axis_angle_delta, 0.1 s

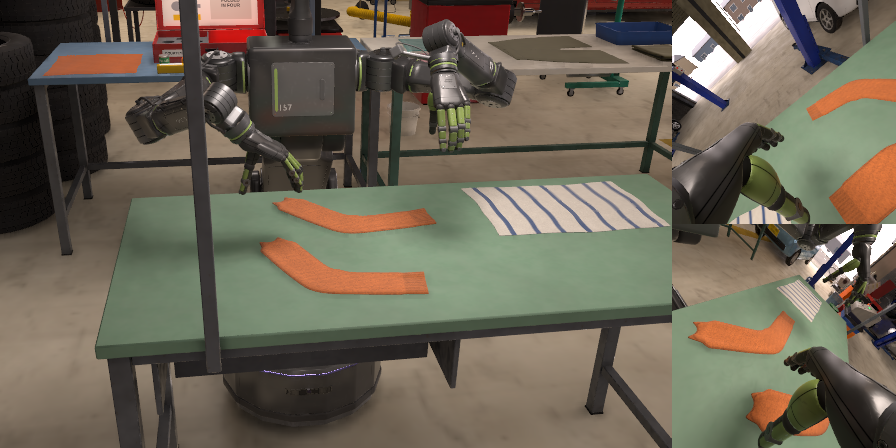R 512 -107 931, 1 0 -100, -16 99 0, 96, tips 15 -11 123, 21 104 125, 4 104 125, -12 105 122, -28 103 103. L 490 265 1023, 0 0 -100, -100 0 0, 96, tips 15 11 123, 21 -104 125, 4 -104 125, -12 -105 122, -28 -103 103. Base. Camera 1961 -155 1529, -90 12 -43, 13 99 1

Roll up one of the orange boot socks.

right position: 0.6 0.2 -0.4; gripper: 7.8; thumb: 0.0 1.3 0.1; index: 0.0 -1.3 0.1; middle: 0.0 -1.2 0.0; ring: 0.0 -1.2 0.0; little: 0.0 -0.8 0.4
left position: 1.7 -0.9 -1.1; rotation: -0.05 0.17 -0.98 0.5; gripper: 7.7; thumb: 0.0 -1.3 0.1; index: 0.0 1.3 0.1; middle: 0.0 1.2 0.0; ring: 0.0 1.2 0.0; little: 0.0 0.7 0.4
base: 0.0 0.0 0.0
